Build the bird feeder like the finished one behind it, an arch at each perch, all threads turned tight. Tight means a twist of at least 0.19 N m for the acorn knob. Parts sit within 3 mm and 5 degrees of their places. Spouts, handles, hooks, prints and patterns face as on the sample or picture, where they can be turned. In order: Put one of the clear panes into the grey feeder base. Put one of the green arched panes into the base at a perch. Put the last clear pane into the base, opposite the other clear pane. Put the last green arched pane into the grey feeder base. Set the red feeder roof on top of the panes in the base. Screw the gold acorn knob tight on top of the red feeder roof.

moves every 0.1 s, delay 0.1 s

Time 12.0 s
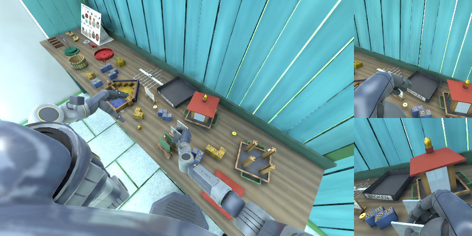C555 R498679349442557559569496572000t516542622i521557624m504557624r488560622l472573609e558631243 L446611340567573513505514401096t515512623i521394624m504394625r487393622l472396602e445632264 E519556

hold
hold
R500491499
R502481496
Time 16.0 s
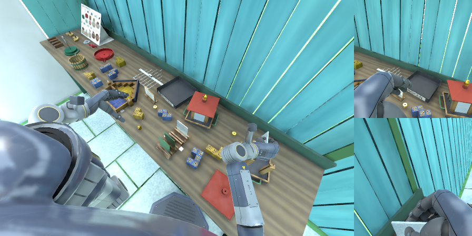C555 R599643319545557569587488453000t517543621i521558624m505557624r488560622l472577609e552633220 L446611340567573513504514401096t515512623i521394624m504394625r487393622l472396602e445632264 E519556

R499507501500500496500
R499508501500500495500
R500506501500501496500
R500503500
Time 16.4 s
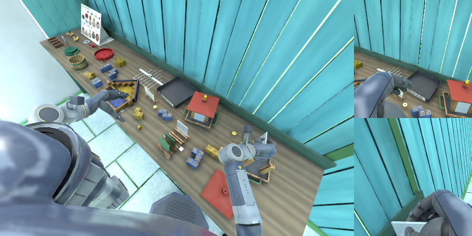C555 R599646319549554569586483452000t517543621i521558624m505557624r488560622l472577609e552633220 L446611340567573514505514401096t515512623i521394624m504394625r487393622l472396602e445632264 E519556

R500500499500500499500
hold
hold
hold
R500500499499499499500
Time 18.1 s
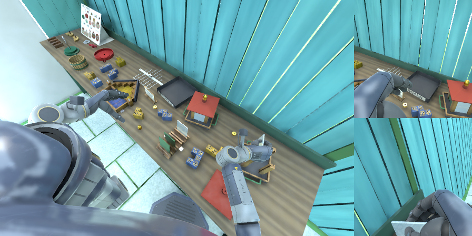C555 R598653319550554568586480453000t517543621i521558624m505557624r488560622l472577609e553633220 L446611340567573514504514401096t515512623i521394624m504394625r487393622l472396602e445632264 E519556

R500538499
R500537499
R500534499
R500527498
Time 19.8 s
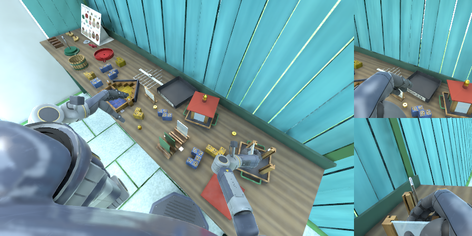C555 R599678319550554568586480453012t515535622i521563624m505562624r488563622l472577609e555633225 L446611340567573513504514401096t515512623i521394624m504394625r487393622l472396602e445632264 E519556

Rt499496501i500499500m499500501
Ri500499501
hold
Ri500500501
R500498499i500501500
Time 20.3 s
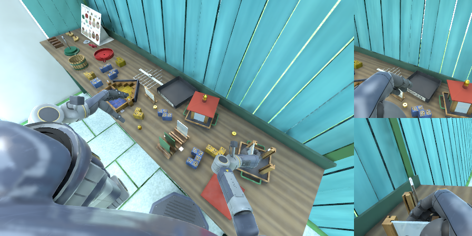C555 R599678319550554568586480453017t514530624i521561625m504562625r488563622l472577609e555633225 L446611340567573514504514401096t515512623i521394624m504394625r487393622l472396602e445632264 E519556

R500491499
R499481499
R496467499500498500500
R489456500500494501500
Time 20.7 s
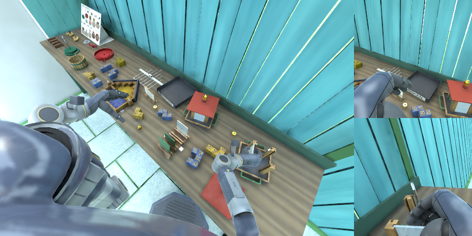C555 R598674320550554568586480453017t514530624i521562625m504562625r488563622l472577609e554633223 L446611340567573513504514401096t515512623i521394624m504394625r487393622l472396602e445632264 E519556

R475459502500489502500
R462468505500484502500
R454478507500482501500
R454486507500483501500
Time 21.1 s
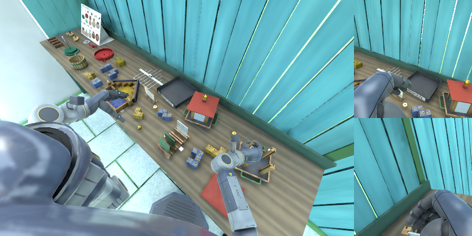C555 R587657321537555575593482468017t514530624i521562625m504562625r488563622l472577609e551632215 L446611340567573514504514401096t515512623i521394624m504394625r487393622l472396602e445632264 E519556

R471493505500489501500
hold
R500500499
hold
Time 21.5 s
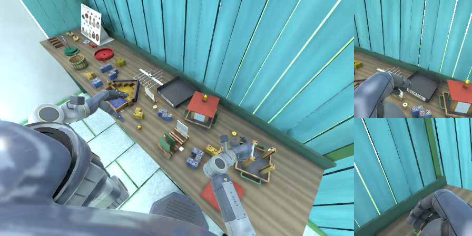C555 R574653324523556580597483484017t514530624i521562625m504562625r488563622l472577609e551631212 L446611340567573513504514401096t515512623i521394624m504394625r487393622l472396602e445632264 E519556

hold
hold
R495500502500498501500
R473505516500489502500
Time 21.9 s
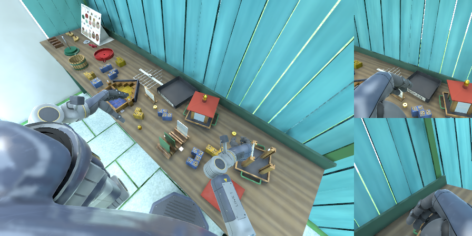C555 R574654324523556580597483484017t514530624i521562625m504562625r488563622l472577609e551631212 L446611340567573514504514401096t515512623i521394624m504394625r487393622l472396602e445632264 E519556

R434511534499475504500
R394515543499462506500
R368516536498455507500
R363515517498454505500
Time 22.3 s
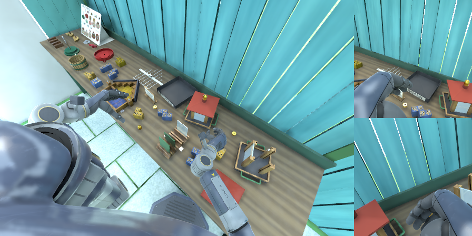C555 R537659340483557580596490527017t514530624i521562625m504562625r488563622l472577609e554633220 L446611340567573514505514401096t515512623i521394624m504394625r487393622l472396602e445632264 E519556

R382512499499459503500
R420508490499471502500
R462503491499486501500
R489500496499495501500
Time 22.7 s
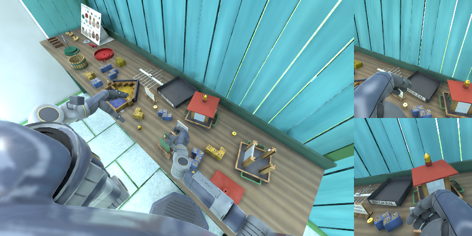C555 R492664340445558560571495570017t514530624i521562625m504562625r488563622l472577609e557632234 L446611340567573513505514401096t515512623i521394624m504394625r487393622l472396602e445632264 E519556

hold
hold
hold
hold
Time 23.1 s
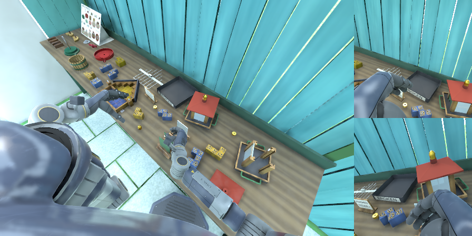C555 R491664340443558558569496572017t514530624i521562625m504562625r488563622l472577609e557632235 L446611340567573513505514401096t515512623i521394624m504394625r487393622l472396602e445632264 E519556

hold
R502499498
hold
hold
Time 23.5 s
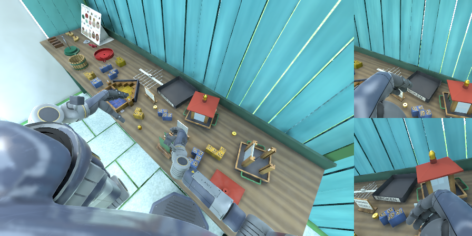C555 R491664339443558558569496572017t514530624i521562625m504562625r488563622l472577609e557632235 L446611340567573513504514401096t515512623i521394624m504394625r487393622l472396602e445632264 E519556

R500501499t501501500i500501500m500501500r500501500l500496500
R497507500l500489500
R494512500
R495508500
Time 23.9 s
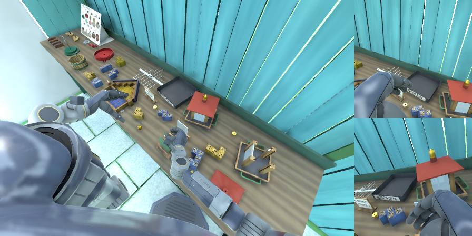C555 R490666340443558558569496572017t514530624i521563625m504563625r488564622l472570610e557632236 L446611340567573514505514401096t515512623i521394624m504394625r487393622l472396602e445632264 E519556

hold
hold
hold
R501506498t501501500m500499500r500498500l500498500
R500513498500499500500t501505498i500497499m500498499
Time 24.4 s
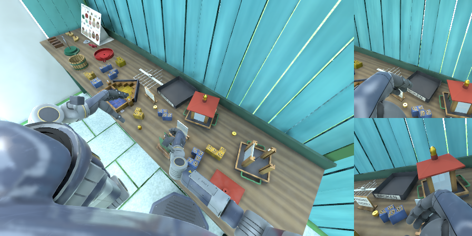C555 R489667340443558558569496572017t515531624i521563625m504563625r488564622l472566609e556632238 L446611340567573513504514401096t515512623i521394624m504394625r487393622l472396602e445632264 E519556

R500519499t500501500i500499500m500499500
R501522499t500504499i500498499m500499499
R501518499t501506498i500497499m500498499
R501512499t501509498i500496499
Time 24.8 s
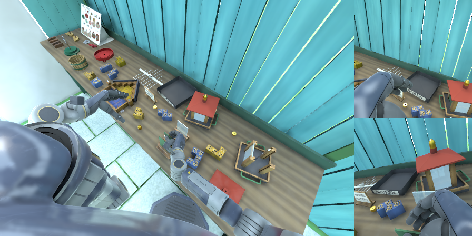C555 R489676340442558558569496573013t515533624i521561625m504562625r488562622l472564609e556632239 L446611340567573513505514401096t515512623i521394624m504394625r487393622l472396602e445632264 E519556

hold
R500501498
Rt499493502i500504501m500502501r500496500l500496500
Rt499496501i500501500m500501501r500495500
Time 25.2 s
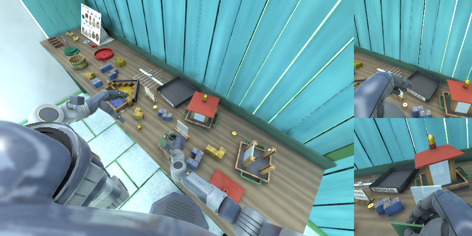C555 R489679340442558558569496573003t516541622i521558624m504560624r488562622l472564609e556632240 L446611340567573513505514401096t515512623i521394624m504394625r487393622l472396602e445632264 E519556

Rt500502501i500495498m500497500r500499500l500504500
Rt501510497i500495498m500495498l500504501
Rt501510497i500495498m500495498l500504500
Rt502512495i500495498m501495498l500504500
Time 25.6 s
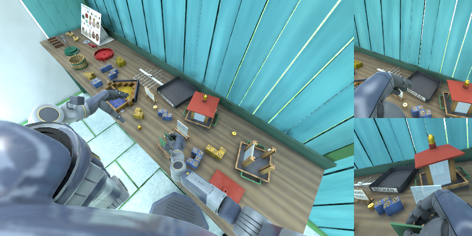C555 R489679340442558558569496573002t516540623i521556623m504558624r488559622l472565610e556632240 L446611340567573513505514401096t515512623i521394624m504394625r487393622l472396602e445632264 E519556

Rt502512495m501495498
Rl500504500
Rl500504500
Rt501511495l500504500
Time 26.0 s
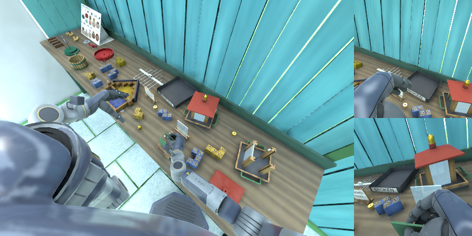C555 R489679340442558558569496573000t516542622i522557623m505557623r488560622l472569610e556632240 L446611340567573513504514401096t515512623i521394624m504394625r487393622l472396602e445632264 E519556

Rl501504500
hold
hold
R500491499
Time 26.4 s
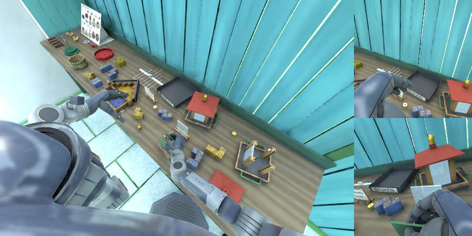C555 R489679340442558558569496573000t516542622i522557623m505557623r488560622l473573610e556632240 L446611340567573513505514401096t515512623i521394624m504394625r487393622l472396602e445632264 E519556

R501480499
R505467500
R511457502500499500500
R522455505501498500500
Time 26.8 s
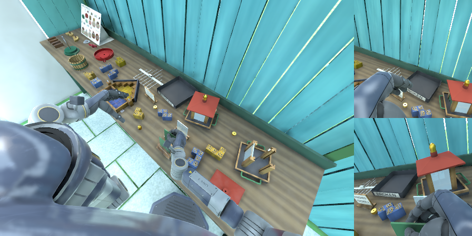C555 R491668340442558558569496573000t516543622i522557623m505557623r488560622l473574610e556632237 L446611340567573513504514401096t515512623i521394624m504394625r487393622l472396602e445632264 E519556

R533458507501497500500
R541464509501496500500
R546470510501496500500
R550475509501497499500
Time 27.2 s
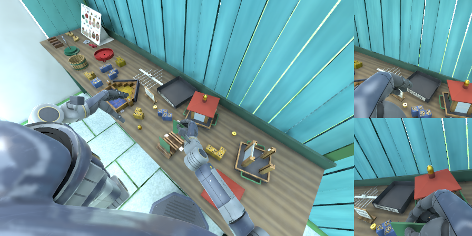C555 R506651344439557555565496576000t516543622i522557623m505557623r488560622l473574610e557633228 L446611340567573513504514401096t515512623i521394624m504394625r487393622l472396602e445632264 E519556

R552478507501497499500
R553482504501496500500
R553485501501496500500
R554487498500497499500
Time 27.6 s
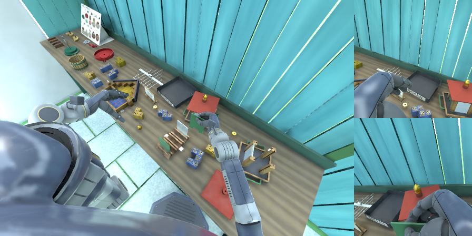C555 R529642347437557553561495579000t516543622i522557623m505557623r488560622l473574610e554633223 L446611340567573513504514401096t515512623i521394624m504394625r487393622l472396602e445632264 E519556

R554488494500497499500
R553490490501496499500
R552492485501496499500
R551494481501496500500
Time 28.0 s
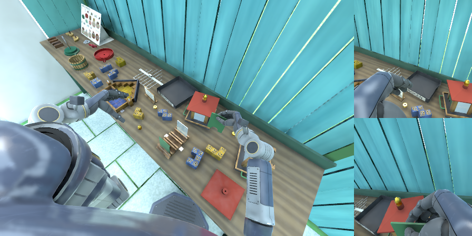C555 R553638344435557550558494582000t516543622i522557623m505557623r488560622l473574610e553633223 L446611340567573513504514401096t515512623i521394624m504394625r487393622l472396602e445632264 E519556

R550495477501496500500
R548497472500497499500
R547499469500497499500
R544500466500496500500
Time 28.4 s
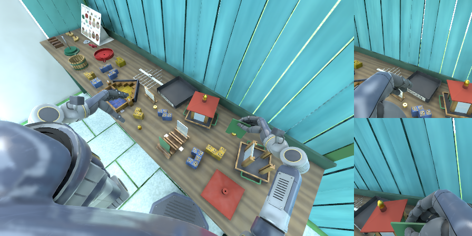C555 R574636333433558547553493584000t516543622i522557623m505557623r488560622l473574610e553633225 L446611340567573513504514401096t515512623i521394624m504394625r487393622l472396602e445632264 E519556

R542502464500496500500
R540503461500497500500
R538505460500497500500
R535508459500497499500
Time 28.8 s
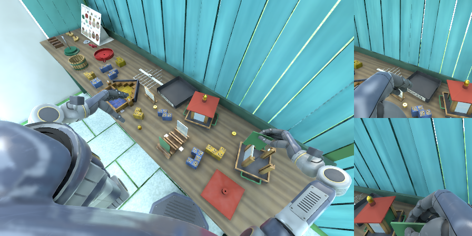C555 R593637316431557544549492587000t516543622i522557623m505557623r488560622l473574610e555633228 L446611340567573513504514401096t515512623i521394624m504394625r487393622l472396602e445632264 E519556

R532510461500497499500
R522512472500498500500
R511512485
R504508494
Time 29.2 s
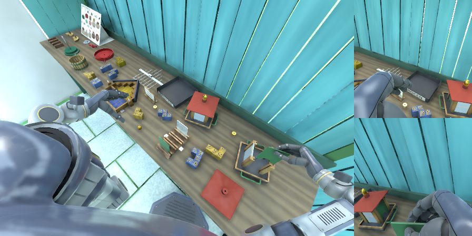C555 R604642302430557542546492588000t516543622i522557623m505557623r488560622l473574610e559633231 L446611340567573514504514401096t515512623i521394624m504394625r487393622l472396602e444632264 E519556

hold
hold
hold
hold
hold
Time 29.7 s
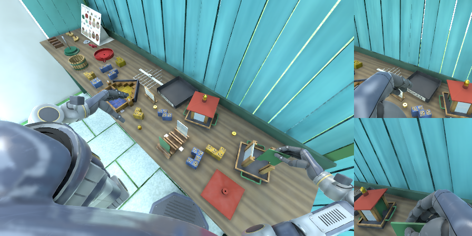C555 R605643302430558542546492588000t516543622i522557623m505557623r488560622l473574610e560632231 L446611340567573514504514401096t515512623i521394624m504394625r487393622l472396602e445632264 E519556

hold
R499499499
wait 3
R498504499501500500500
R497507499502501500500
R498507499502502499500
